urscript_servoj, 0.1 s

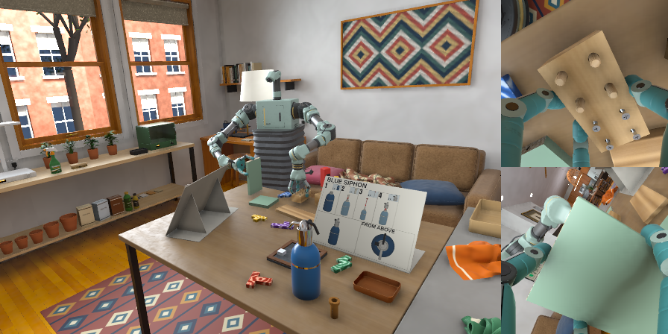R joints 47 35 -77 86 -15 38 -131, 495 18 184, 19 98 2, 0 2 -100, 118, tips 0 -48 150, 69 32 148, -69 33 147. L joints 68 43 -87 73 -128 88 85, 540 330 50, 0 0 -100, 18 98 0, 53, tips 0 53 146, 20 -16 143, -19 -16 143. Torso joints 409. Base. Camera 2247 928 705, -85 -45 -26, -45 89 -7
servoj([0.8188, 0.6153, -1.3489, 1.4940, -0.2641, 0.6552, -2.2823]) # right
rq_move(43) # right
set_thumb([0.000, -0.048, 0.150]) # right
set_index([0.069, 0.032, 0.148]) # right
set_middle([-0.069, 0.033, 0.147]) # right
servoj([1.1832, 0.7447, -1.5258, 1.2673, -2.2260, 1.5299, 1.4841]) # left
rq_move(159) # left
set_thumb([0.000, 0.053, 0.146]) # left
set_index([0.020, -0.016, 0.143]) # left
set_middle([-0.019, -0.016, 0.143]) # left
set_torso([0.409])
set_base([0.000, 0.000, 0.0000])

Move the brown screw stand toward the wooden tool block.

servoj([0.8186, 0.6158, -1.3483, 1.4954, -0.2636, 0.6550, -2.2824]) # right
rq_move(70) # right
set_thumb([0.001, -0.035, 0.149]) # right
set_index([-0.014, 0.015, 0.134]) # right
set_middle([0.010, 0.012, 0.135]) # right
servoj([1.1621, 0.7352, -1.5244, 1.2488, -2.2308, 1.5098, 1.4911]) # left
rq_move(187) # left
set_thumb([0.000, 0.028, 0.142]) # left
set_index([0.019, -0.002, 0.140]) # left
set_middle([-0.018, 0.000, 0.140]) # left
set_base([0.000, 0.000, 0.0003])
